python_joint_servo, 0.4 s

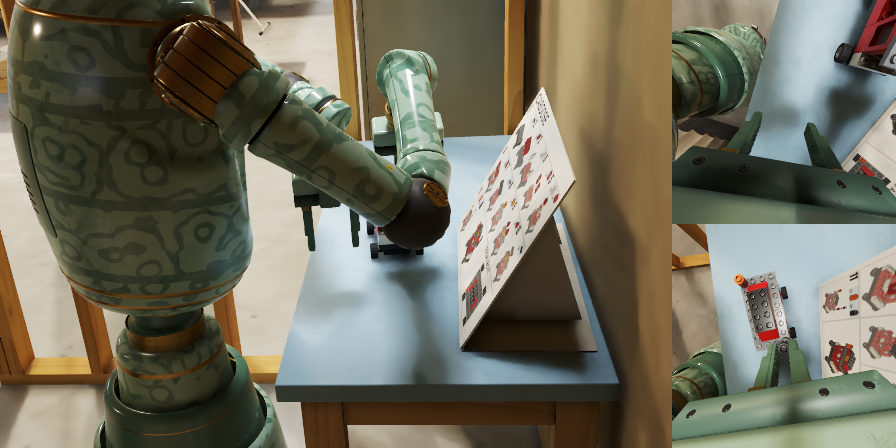R joints 53 20 -55 111 92 -119 40, 439 -20 892, 12 30 -95, 93 -36 0, 15. L joints 61 2 -88 110 101 -129 40, 279 -62 835, 0 0 -100, 94 -34 0, 60. Torso joints 307. Base. Camera -153 -1217 1440, 32 85 -42, 92 -39 -8
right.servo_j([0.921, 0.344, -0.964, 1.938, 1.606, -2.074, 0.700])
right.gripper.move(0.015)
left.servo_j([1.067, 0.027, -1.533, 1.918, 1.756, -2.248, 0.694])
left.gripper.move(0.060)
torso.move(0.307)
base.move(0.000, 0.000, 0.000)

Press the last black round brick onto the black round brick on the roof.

right.servo_j([0.909, 0.330, -0.972, 1.917, 1.572, -2.061, 0.681])
right.gripper.move(0.000)
